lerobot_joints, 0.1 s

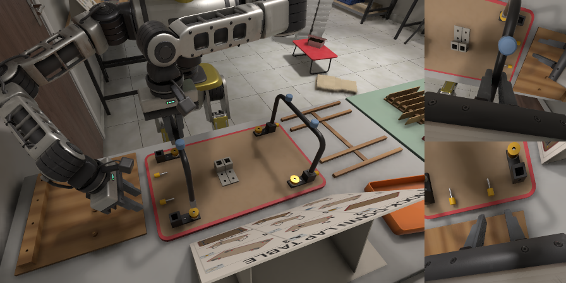R joints 72 57 -81 89 103 -72 -66, 470 -236 73, -2 42 -91, 100 6 0, 34. L joints 105 -7 -94 72 -74 90 -99, 414 -108 217, -1 0 -100, 6 -100 0, 13. Torso joints 376. Base. Camera 813 -124 591, -67 17 -72, 27 96 -2
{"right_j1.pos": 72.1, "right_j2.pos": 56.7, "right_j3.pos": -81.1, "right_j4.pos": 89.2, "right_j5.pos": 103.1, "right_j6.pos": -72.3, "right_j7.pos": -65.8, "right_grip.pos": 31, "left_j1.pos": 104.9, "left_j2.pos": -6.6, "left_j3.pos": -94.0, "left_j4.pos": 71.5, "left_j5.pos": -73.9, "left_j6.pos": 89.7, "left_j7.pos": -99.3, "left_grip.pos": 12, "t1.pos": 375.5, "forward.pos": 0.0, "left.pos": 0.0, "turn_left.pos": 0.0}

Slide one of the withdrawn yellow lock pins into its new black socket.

{"right_j1.pos": 72.2, "right_j2.pos": 56.7, "right_j3.pos": -81.1, "right_j4.pos": 89.2, "right_j5.pos": 103.1, "right_j6.pos": -72.2, "right_j7.pos": -65.7, "right_grip.pos": 31, "left_j1.pos": 104.2, "left_j2.pos": -14.5, "left_j3.pos": -93.9, "left_j4.pos": 61.2, "left_j5.pos": -74.3, "left_j6.pos": 90.1, "left_j7.pos": -101.5, "left_grip.pos": 0, "t1.pos": 375.6, "forward.pos": 0.0, "left.pos": 0.0, "turn_left.pos": 0.0}
